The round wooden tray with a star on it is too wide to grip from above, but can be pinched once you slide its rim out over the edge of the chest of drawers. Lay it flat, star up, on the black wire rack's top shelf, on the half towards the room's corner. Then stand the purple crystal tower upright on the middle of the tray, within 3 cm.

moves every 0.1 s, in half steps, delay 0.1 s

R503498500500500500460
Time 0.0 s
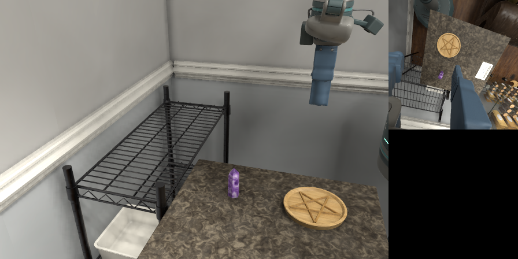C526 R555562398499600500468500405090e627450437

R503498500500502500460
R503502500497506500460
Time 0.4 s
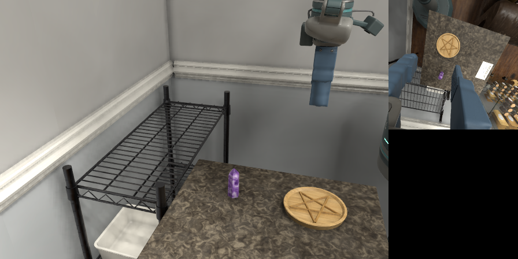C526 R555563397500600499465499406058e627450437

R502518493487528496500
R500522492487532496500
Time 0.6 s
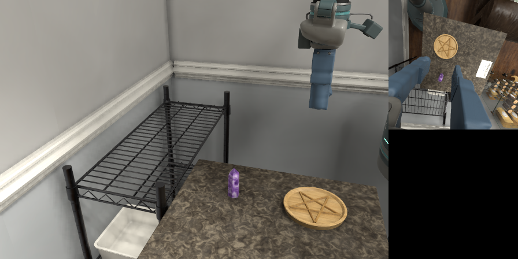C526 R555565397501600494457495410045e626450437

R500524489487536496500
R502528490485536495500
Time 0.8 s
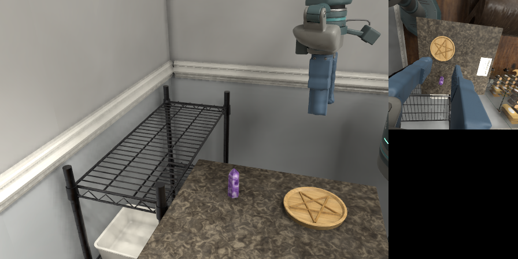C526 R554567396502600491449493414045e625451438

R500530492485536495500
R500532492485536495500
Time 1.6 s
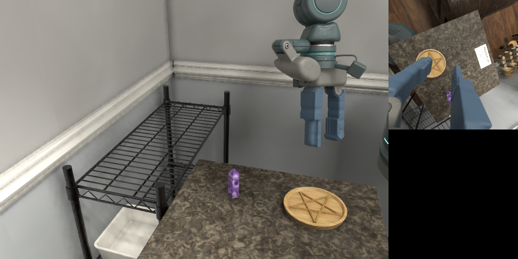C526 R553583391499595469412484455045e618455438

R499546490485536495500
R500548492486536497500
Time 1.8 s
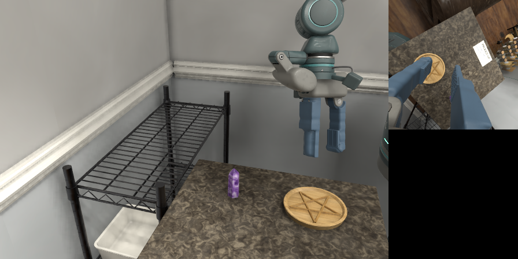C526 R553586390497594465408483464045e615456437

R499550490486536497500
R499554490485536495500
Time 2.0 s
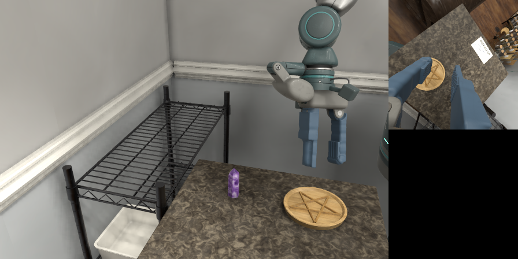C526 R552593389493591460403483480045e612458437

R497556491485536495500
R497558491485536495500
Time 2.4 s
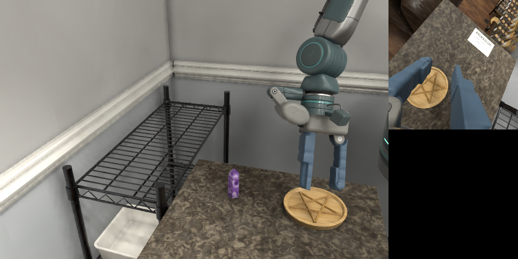C526 R551605387485587454401487506045e605465434

R497562491486534497500
R496560493486532497500
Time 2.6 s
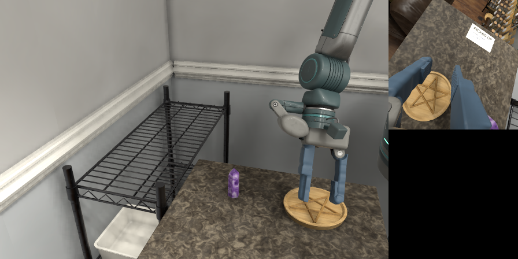C526 R551612386481585451402489519045e601469432

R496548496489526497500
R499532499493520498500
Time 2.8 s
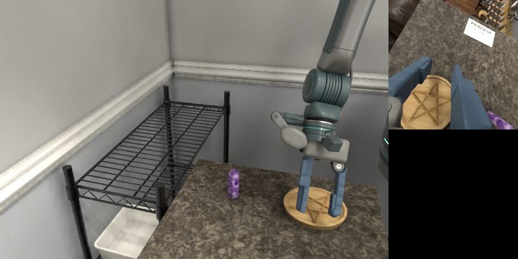C526 R551619385477583449405492530045e597474430

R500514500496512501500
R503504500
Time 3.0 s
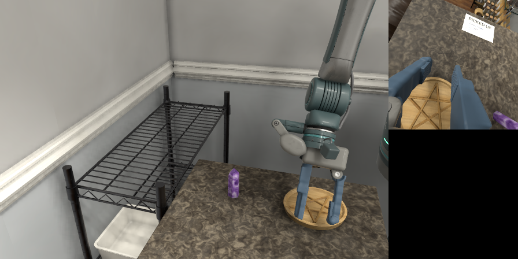C526 R550621384474582449407493535045e595478429

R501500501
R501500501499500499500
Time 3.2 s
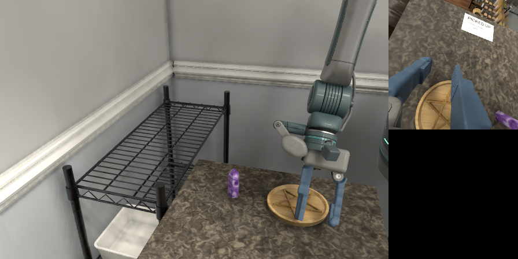C526 R550622384473582449407492537045e594479428

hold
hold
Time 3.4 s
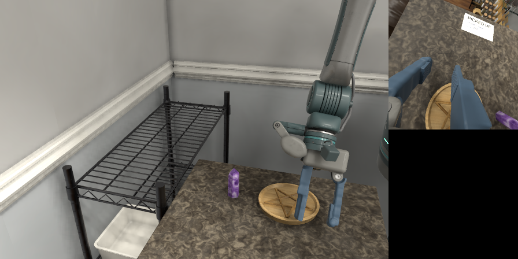C526 R550622384474582449407493537045e594479428

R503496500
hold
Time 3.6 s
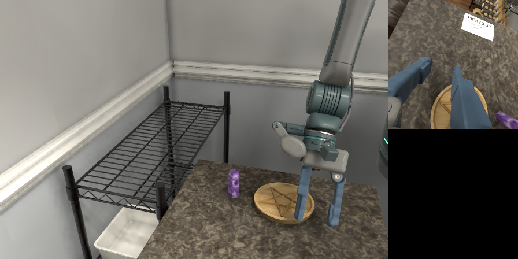C526 R550622384474582449407493537045e594479429

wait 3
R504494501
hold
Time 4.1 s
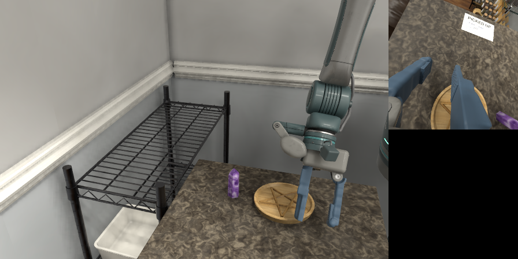C526 R550622384474582449407493537045e594479428

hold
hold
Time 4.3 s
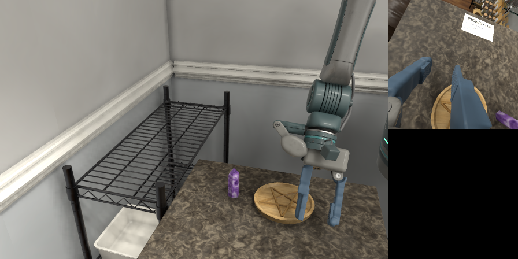C526 R550622384474582449407493537045e594478429

R493498504
R479496507
R457494511
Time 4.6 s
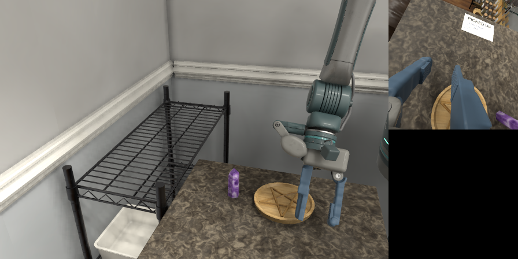C526 R550622384474582449407493537045e594479429

R442494512
R436498514
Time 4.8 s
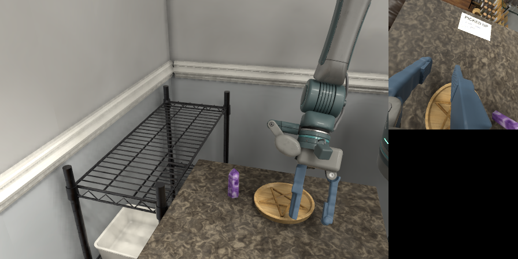C526 R546622385474582449407493537045e593479430

R443504513
R463516513
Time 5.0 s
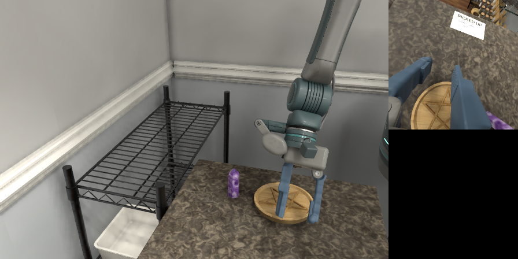C526 R541621386474582448407493536045e591481432

R484524512
R501522518
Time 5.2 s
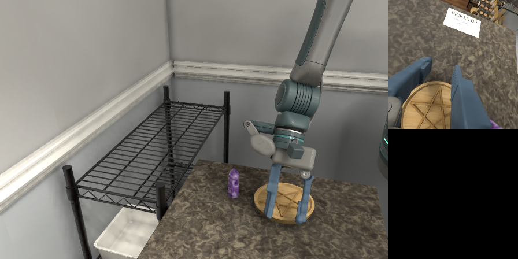C526 R534623388474582448407493536045e589484433

R508514526
R516504540
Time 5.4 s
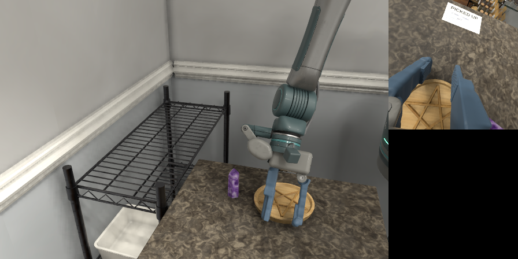C526 R534626389474582449407493536045e587486434

R522500551
R524498563
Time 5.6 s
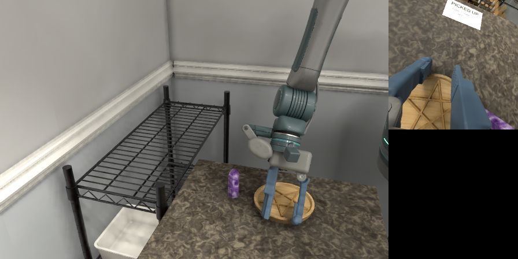C526 R535627393474582449407493537045e586486436

R526498570
R527498574
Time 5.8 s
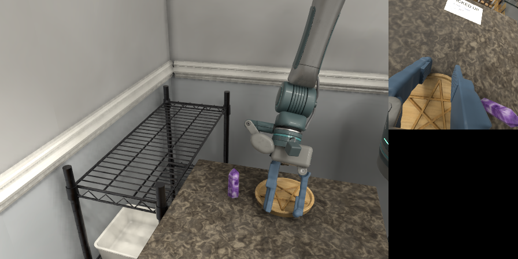C526 R537627399473581448407493537045e586485440

R527496571
R524498563
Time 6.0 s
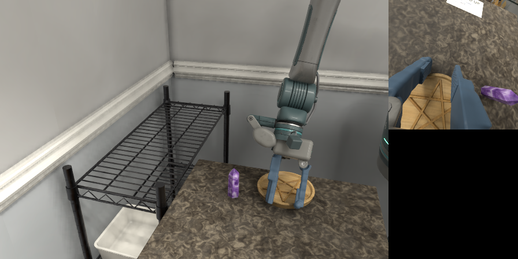C526 R540627406473581448407493537045e585484445

R520498553
R515498538
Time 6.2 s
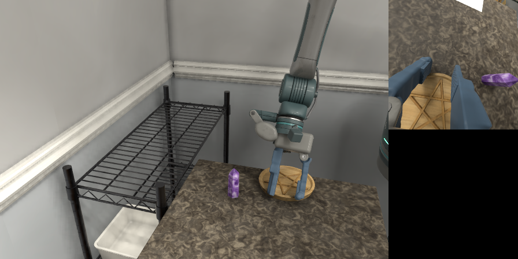C526 R542627413474581448407493537045e585483449

R509498524
hold
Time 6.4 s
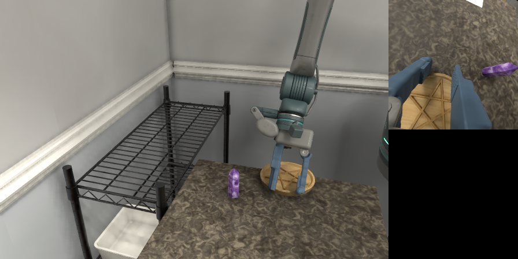C526 R543627417474582448407493537045e585482453

hold
hold
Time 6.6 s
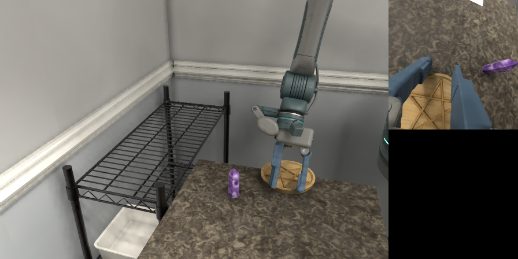C526 R544627418474582448407493537045e585482453

hold
R503490500497502497500
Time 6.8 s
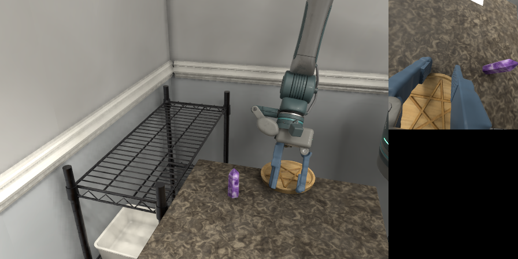C526 R544627418474582449407493537045e585482453

R503480500493504496500
R503466500487508490500
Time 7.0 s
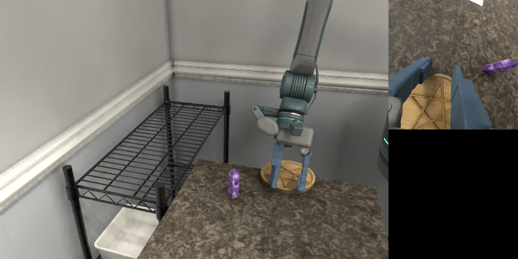C526 R544626418474581448407495538045e585482453

R506460500482510484500
R510462510476512478500
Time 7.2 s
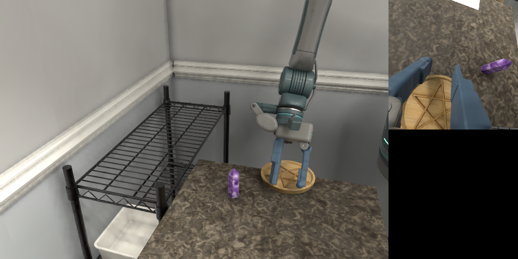C526 R544623418476580445409500540045e586481455

R514470520474514475500
R522482532474514475500
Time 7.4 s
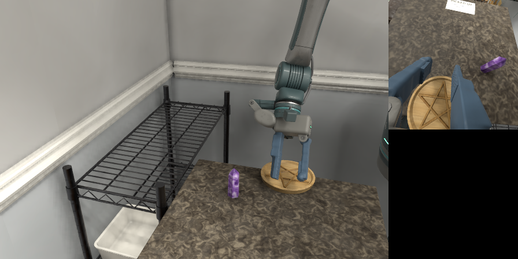C526 R545619419479577439411511544045e587479458

R525492537472514477500
R526498542472514477500
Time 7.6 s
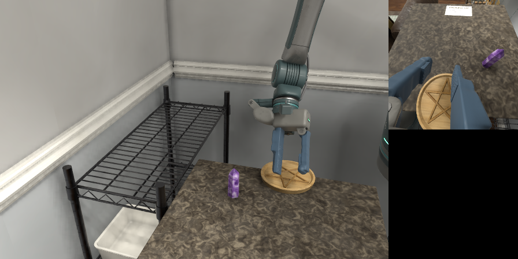C526 R547618423483573433415523547045e587480463

R525500543474516475500
R525500543474514475500
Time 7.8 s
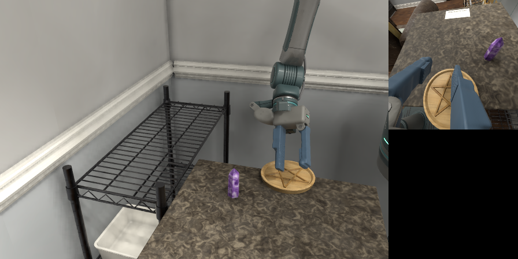C526 R549618427485567427419534548045e585483469

R527500543474514475500
R526500544472514477500
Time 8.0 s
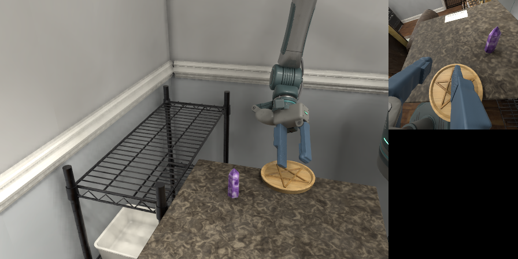C526 R552618431487561422425545549045e584486475

R525498543472516477500
R522498543474514475500
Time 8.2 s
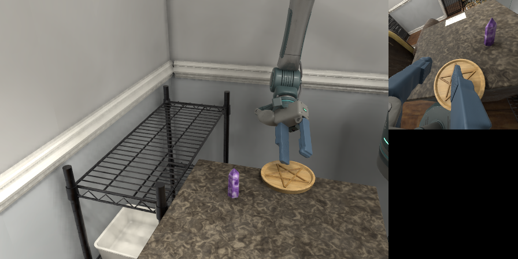C526 R554619436487555417432556548045e583490482

R523498541474514475500
R525500543474514475500
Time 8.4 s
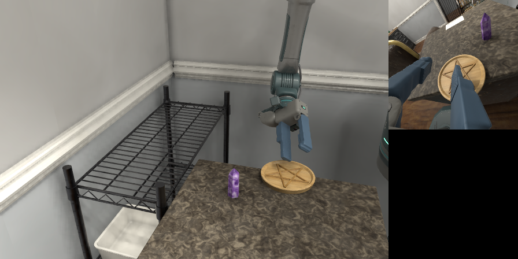C526 R556618440487548413440566545045e583494489

R525500543474516475500
R522500543474514475500
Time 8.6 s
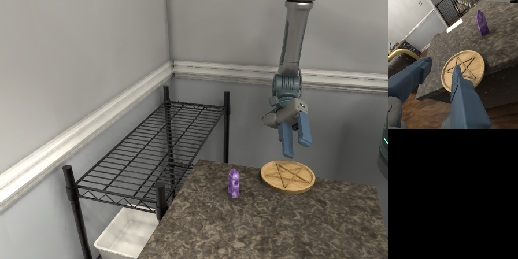C526 R559619445486541410449575542045e583498495

R519500540472514477491
R516506534472514477500
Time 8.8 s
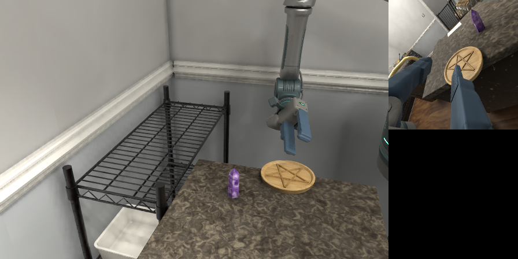C526 R561619449485533407457583536045e584503501

R514514526474514475500
R508522514475514477500
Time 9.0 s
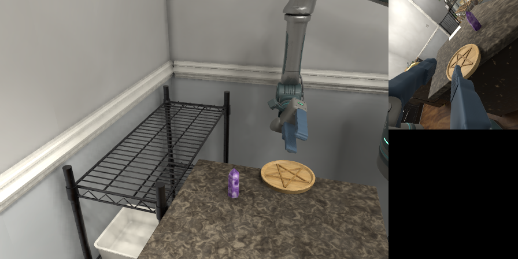C526 R562620453482525405466589530036e584508507

R503526506475516477500
R501530501474516475500
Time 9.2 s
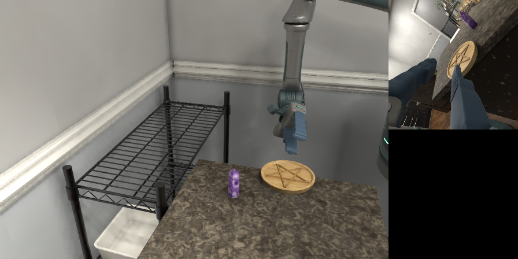C526 R563622454480518404475594523036e584515511

R500532500474514475500
R500530500475514477500
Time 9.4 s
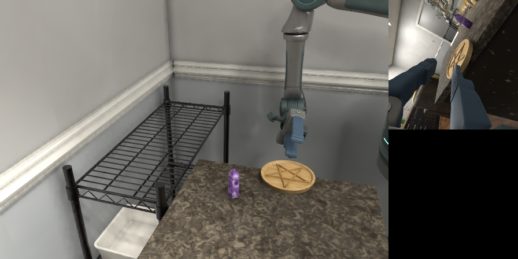C526 R563626454476511404485598515036e584522513

R500526500478514480500
R500518500486510486500
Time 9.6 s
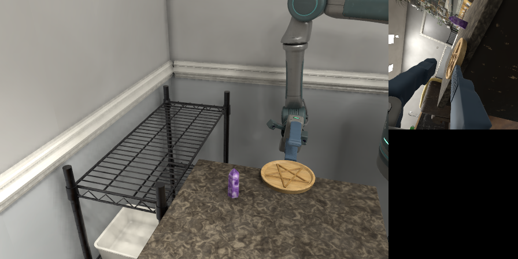C526 R563629455472505404493600507036e584530514

R500512500492506491500
R500504500496504496500
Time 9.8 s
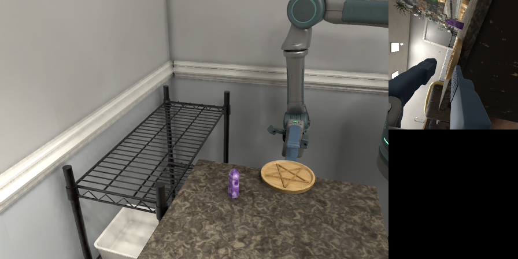C526 R563631455469501405498600502036e584535515

R501502499497502497500
hold
